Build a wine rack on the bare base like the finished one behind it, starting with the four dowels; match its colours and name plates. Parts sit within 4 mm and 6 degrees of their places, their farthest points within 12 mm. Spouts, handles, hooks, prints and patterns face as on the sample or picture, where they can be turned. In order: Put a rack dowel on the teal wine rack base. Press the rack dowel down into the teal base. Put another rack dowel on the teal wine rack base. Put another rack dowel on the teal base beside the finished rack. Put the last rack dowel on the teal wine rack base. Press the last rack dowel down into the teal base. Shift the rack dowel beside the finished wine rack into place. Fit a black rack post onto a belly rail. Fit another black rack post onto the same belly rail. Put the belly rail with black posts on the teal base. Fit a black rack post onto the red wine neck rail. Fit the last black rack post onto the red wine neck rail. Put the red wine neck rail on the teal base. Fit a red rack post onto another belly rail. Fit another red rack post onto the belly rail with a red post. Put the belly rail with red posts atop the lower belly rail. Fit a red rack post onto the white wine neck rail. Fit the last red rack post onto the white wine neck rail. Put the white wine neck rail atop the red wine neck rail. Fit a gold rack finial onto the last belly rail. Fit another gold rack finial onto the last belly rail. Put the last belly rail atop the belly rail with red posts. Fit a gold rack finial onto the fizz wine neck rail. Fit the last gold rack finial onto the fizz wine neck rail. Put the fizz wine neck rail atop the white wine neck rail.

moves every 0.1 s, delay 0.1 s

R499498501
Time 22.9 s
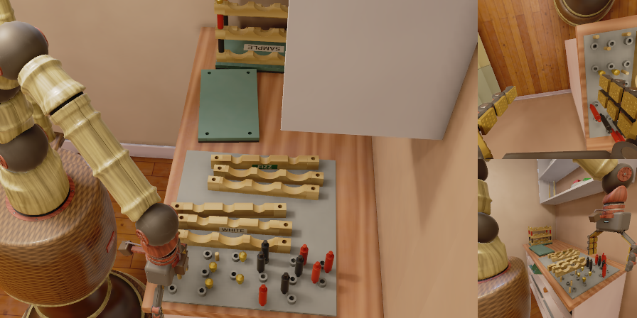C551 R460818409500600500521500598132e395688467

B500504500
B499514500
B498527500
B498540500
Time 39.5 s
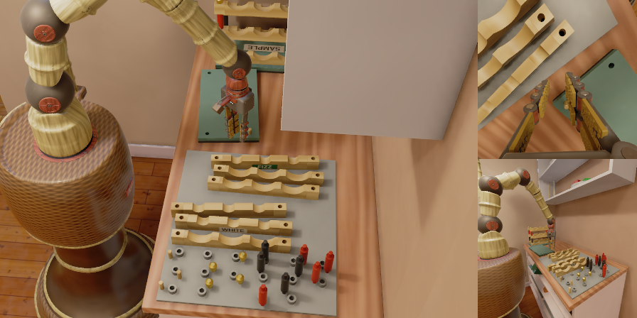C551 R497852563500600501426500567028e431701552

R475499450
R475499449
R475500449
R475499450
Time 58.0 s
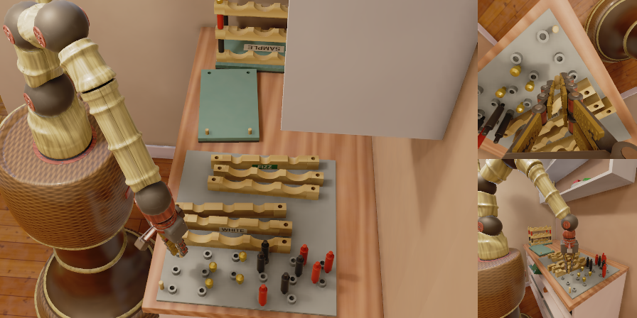C551 R460849463513598514422501563010e407702503

R512492554501495500500
R512496555501495500500
R512498555501495500500
R512500555501495499500
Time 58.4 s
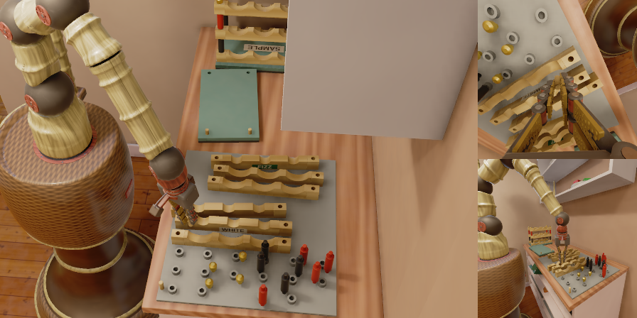C551 R466846486511598515418500557010e406697516

R513500555501495499500
R512501555502495499500
R512501555502495500500
R512501555501495500500
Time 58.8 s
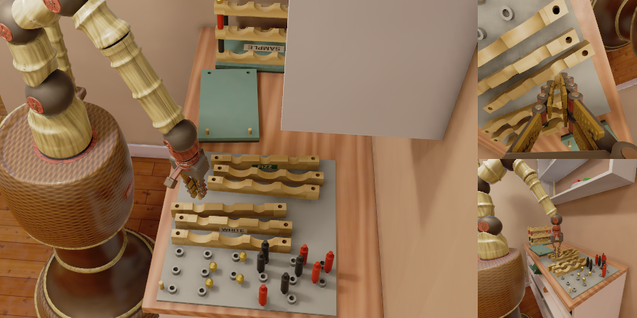C551 R471847509510598516414500551010e407695525

R513501555501495499500
R512501555501495499500
R512501555502495500500
R512501555502495500500
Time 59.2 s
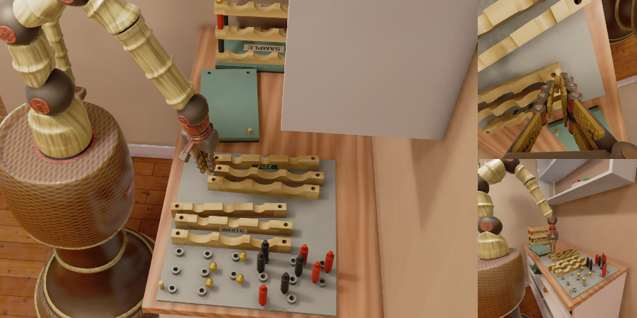C551 R477847532509598516411501545010e409695534

R513501554502495499500
R513501554501496499500
R512501554501496500500
R512501554502495500500
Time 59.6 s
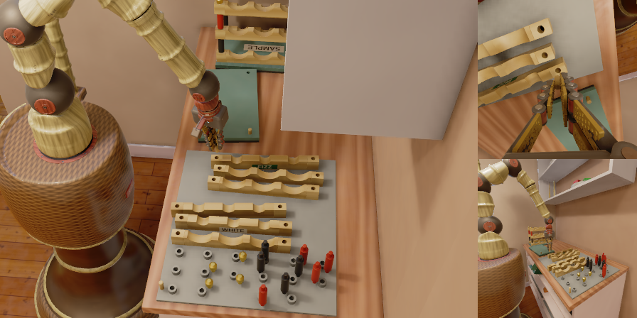C551 R483848555508598517408500539010e414696542

R513501554502495499500
R512501554502495499500
R512500554501495500500
R512500554501495500500
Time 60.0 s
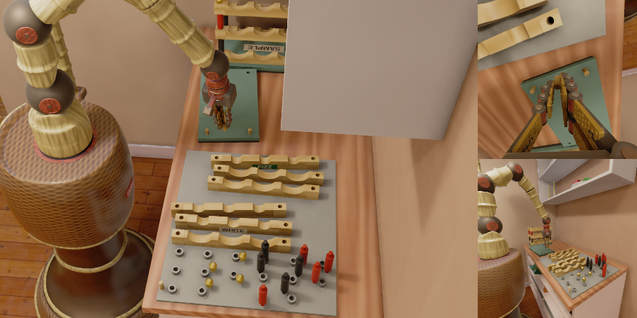C551 R488849578506598518405500532010e419698551

R513501554501495500500
R512501554502495500500
R513500554502495499500
R512500554501495499500
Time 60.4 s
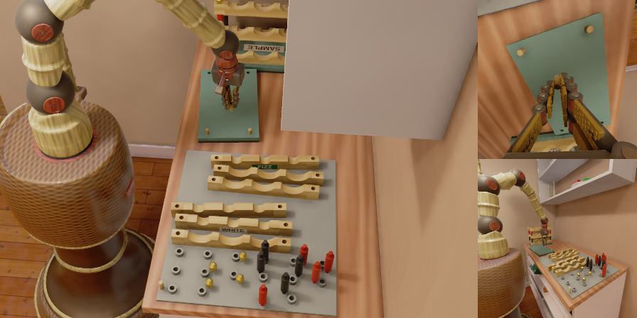C551 R494850601505598518403500525010e425702562

R512501554501495500500
R512501554501495500500
R513502554501495500500
R512501554501495499500
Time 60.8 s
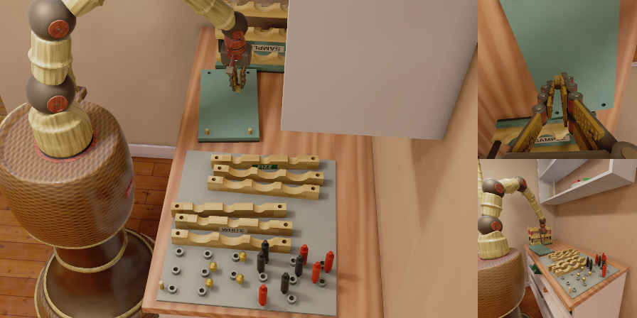C551 R500851624503598518402500518010e431707574

R512502554501496499500
R512502553502496499500
R511504550501496500500
R511506545
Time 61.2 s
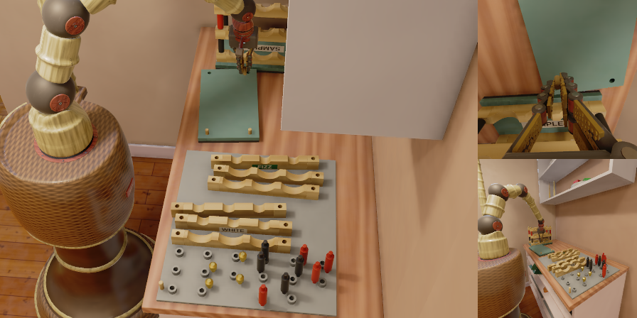C551 R505852647502598519401500511010e436715586

R508507534
R504507521
R501503508502500499500
R499500501
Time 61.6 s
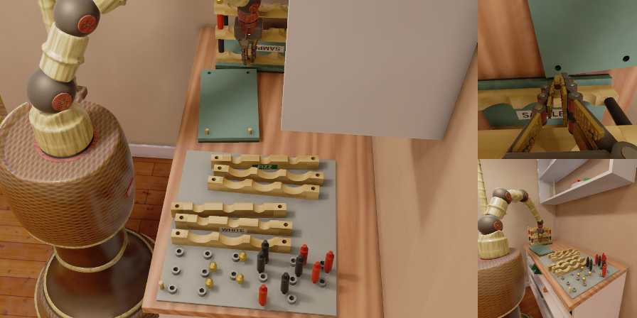C551 R509856660502598519401500510010e440723595

hold
hold
hold
hold
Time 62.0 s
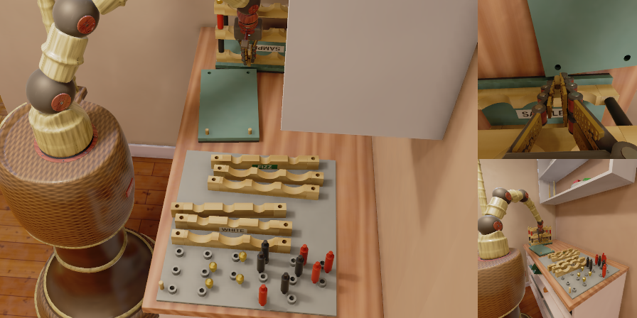C551 R509856660502598520401500510010e440724595

hold
R498498498
hold
hold
hold
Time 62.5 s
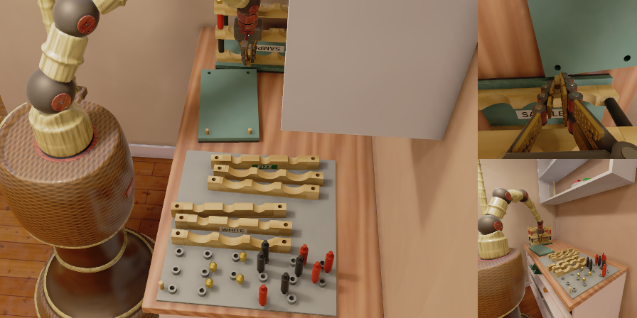C551 R508856660502598520401500510010e440724595

R499501497
R498505494500500501500
R498507492
R498507492500499501500
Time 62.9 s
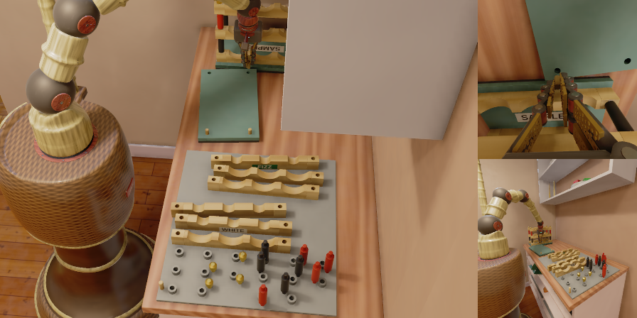C551 R508858658501598520401499510010e441724594

R498504495
R498503498
R499502500
R499503499
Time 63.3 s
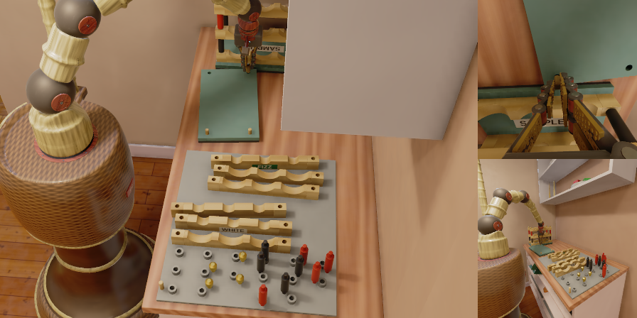C551 R508861657500598520400499509010e442725594

R498504498
R497507497500501501500
R497511497
R496515497499500501500
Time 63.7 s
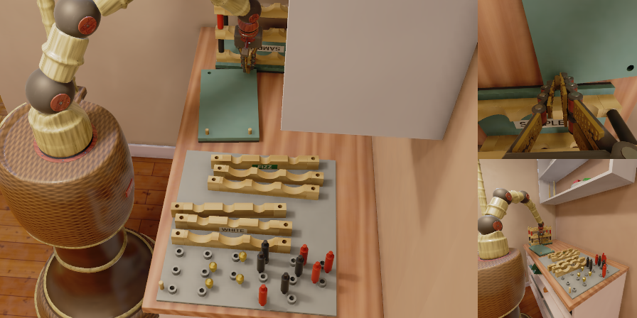C551 R508862657500598520401498510010e442726594

R496518497
R495520497
R494523497498500501500
R493523498
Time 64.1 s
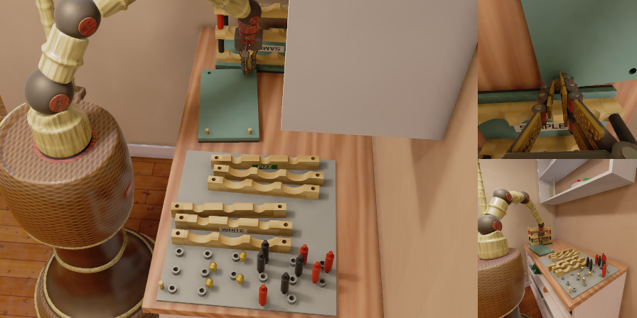C551 R508864656501598520401499510010e443728595

R493521498
R493519497498500502500
hold
hold
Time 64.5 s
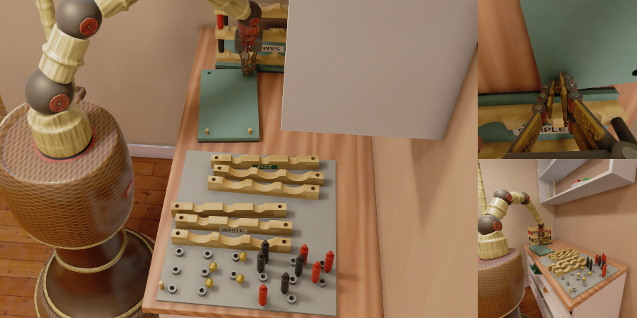C551 R508865656500598519401498510009e444729596

R496507498500500500500
R499500499501500500510
R499498499
hold
